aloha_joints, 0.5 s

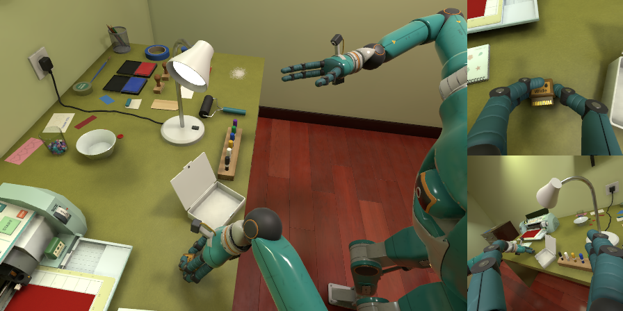R joints -37 85 56 144 -31 -9 -129, 447 -260 1031, 83 55 -7, 49 -79 -37, 126, tips 0 -75 146, 12 74 147, -12 74 147. L joints 76 46 -45 98 -149 79 -43, 662 150 773, 63 1 -78, -15 -98 -13, 22, tips 0 20 144, 12 -9 142, -12 -29 147. Torso joints 370. Camera 551 420 1422, 6 -69 -72, -99 -14 4
[1.322, 0.804, -0.789, 1.715, -2.607, 1.383, -0.745, 0.18, 0.000, 0.020, 0.144, 0.012, -0.009, 0.142, -0.012, -0.029, 0.147, -0.654, 1.480, 0.977, 2.509, -0.539, -0.153, -2.248, 1.00, 0.000, -0.075, 0.146, 0.012, 0.074, 0.147, -0.012, 0.074, 0.147, 0.370]

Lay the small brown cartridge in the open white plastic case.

[1.384, 0.804, -0.775, 1.754, -2.555, 1.455, -0.757, 0.12, 0.000, 0.021, 0.145, 0.012, -0.020, 0.146, -0.012, -0.020, 0.145, -0.653, 1.480, 0.977, 2.509, -0.539, -0.152, -2.248, 1.00, 0.000, -0.075, 0.146, 0.012, 0.074, 0.147, -0.012, 0.074, 0.147, 0.370]
